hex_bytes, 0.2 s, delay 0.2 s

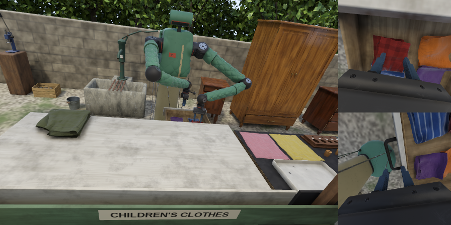R 247 760 1579, 1 100 0, 9 0 -100, 33. L 362 799 1345, -1 99 -16, -100 0 8, 49. Base. Camera 1565, 6 48 87, 99 -12 0

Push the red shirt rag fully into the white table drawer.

8507BD83E7D77F7800B207F97E884481681576D8E5800800800
